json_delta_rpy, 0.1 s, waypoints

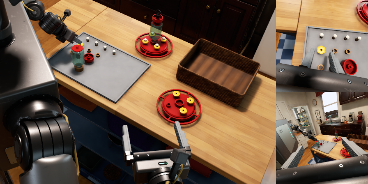R 301 -305 1377, 30 95 -7, 95 -30 -1, 110. L 393 565 952, 59 24 -77, 37 -93 0, 41. Camera 40 -660 1985, 34 57 -74, 89 -44 7

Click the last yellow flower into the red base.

{"right": {"position": {"x": -0.6, "y": -0.1, "z": -0.5}}, "left": {"position": {"x": 7.0, "y": 2.3, "z": -15.0}, "rotation": {"roll": 0.0, "pitch": 0.0, "yaw": -0.3}}}
